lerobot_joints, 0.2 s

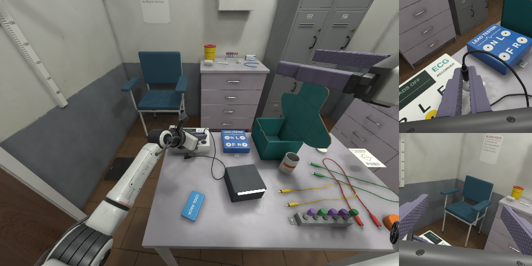R joints 11 46 48 143 -104 77 8, 425 -334 466, 95 30 -7, 30 -95 5, 128. L joints 44 -9 -36 63 -141 48 -23, 640 -170 104, 49 -69 -53, -82 -58 0, 11. Torso joints 374. Base. Camera 152 -22 552, 74 -20 -65, -26 -96 0
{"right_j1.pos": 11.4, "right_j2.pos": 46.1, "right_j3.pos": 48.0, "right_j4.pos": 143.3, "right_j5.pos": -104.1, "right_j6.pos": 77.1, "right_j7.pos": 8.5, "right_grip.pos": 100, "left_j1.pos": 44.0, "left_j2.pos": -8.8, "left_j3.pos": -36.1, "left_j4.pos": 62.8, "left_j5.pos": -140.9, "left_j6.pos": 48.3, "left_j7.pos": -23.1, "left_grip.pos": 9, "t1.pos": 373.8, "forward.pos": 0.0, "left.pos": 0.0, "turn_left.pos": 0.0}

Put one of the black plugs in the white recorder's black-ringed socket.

{"right_j1.pos": 11.4, "right_j2.pos": 46.1, "right_j3.pos": 48.1, "right_j4.pos": 143.3, "right_j5.pos": -104.1, "right_j6.pos": 77.1, "right_j7.pos": 8.5, "right_grip.pos": 100, "left_j1.pos": 44.0, "left_j2.pos": -8.7, "left_j3.pos": -36.2, "left_j4.pos": 62.8, "left_j5.pos": -140.9, "left_j6.pos": 48.3, "left_j7.pos": -23.1, "left_grip.pos": 0, "t1.pos": 373.8, "forward.pos": -0.2, "left.pos": 0.0, "turn_left.pos": 0.0}
